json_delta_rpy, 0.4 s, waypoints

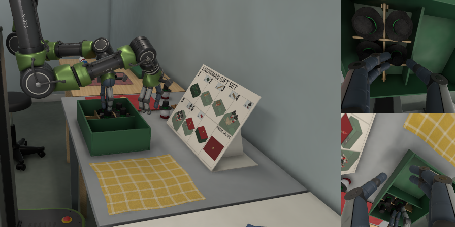R 492 -93 151, 1 1 -100, -64 -77 -2, 45, tips 0 -32 145, 12 31 147, -12 30 146. L 335 55 94, 3 -14 -99, 22 -96 14, 31, tips 0 25 145, 12 -24 146, -12 -24 147. Base. Camera 324 -1352 636, 18 91 -37, 98 -16 8

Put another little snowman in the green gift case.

{"right": {"position": {"x": 57.8, "y": 159.4, "z": -14.3}, "rotation": {"roll": 6.6, "pitch": -5.1, "yaw": 12.3}, "thumb": {"thumb_x": 0.0, "thumb_y": -0.2, "thumb_z": -0.1}, "index": {"index_x": 0.0, "index_y": 0.2, "index_z": -0.1}, "middle": {"middle_x": 0.0, "middle_y": -0.2, "middle_z": -0.1}}, "left": {"position": {"x": 67.1, "y": 119.3, "z": 44.6}, "rotation": {"roll": 3.6, "pitch": 0.8, "yaw": 16.5}, "grip": 0.36, "thumb": {"thumb_x": 0.0, "thumb_y": 7.1, "thumb_z": 0.0}, "index": {"index_x": 0.0, "index_y": -6.5, "index_z": 0.0}, "middle": {"middle_x": 0.0, "middle_y": -6.4, "middle_z": 0.0}}, "base": {"forward": -0.2, "left": 0.1, "turn_left": 0.0}}
